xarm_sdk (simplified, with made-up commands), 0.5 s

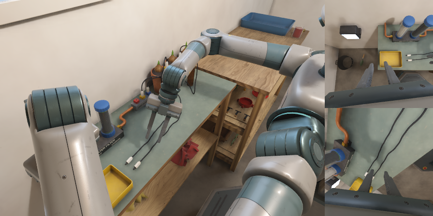R 486 227 71, 6 40 -91, -87 -43 -24, 38. L 454 566 250, 31 4 -95, 14 -99 0, 39. Base. Camera 123 639 691, 47 -60 -65, -79 -61 0
right.set_servo_cartesian([485.5, 227.1, 70.6, -165.0, 19.1, -58.6])
right.set_gripper_position(255)
left.set_servo_cartesian([454.0, 566.1, 249.6, 179.9, -18.1, 8.0])
left.set_gripper_position(261)
base.move(0.0, 0.0, 0.0)

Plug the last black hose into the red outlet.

right.set_servo_cartesian([511.6, 300.0, 70.8, -175.2, 38.6, -77.5])
left.set_servo_cartesian([453.6, 565.9, 249.1, 179.9, -18.1, 8.0])
